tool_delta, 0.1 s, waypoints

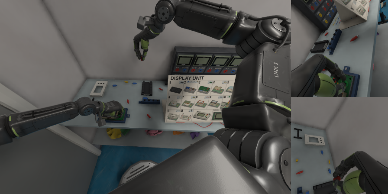R -20 252 485, -1 100 0, -74 -1 68, 4, tips 15 37 125, 24 53 125, 6 57 126, -10 43 56, -22 42 51. L -165 541 308, 3 100 4, -77 4 -64, 4, tips 14 -37 124, 23 -53 125, 6 -58 125, -10 -43 56, -22 -42 51. Base. Head -25 49. Camera 595, 0 76 65, 100 0 0

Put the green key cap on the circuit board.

R500501500500500500496t499511496i499499500m499490495r500500500l501499501 L498498504500500501496t499491497i499501499m500506497r500501501l500500500 B500501500 E505499
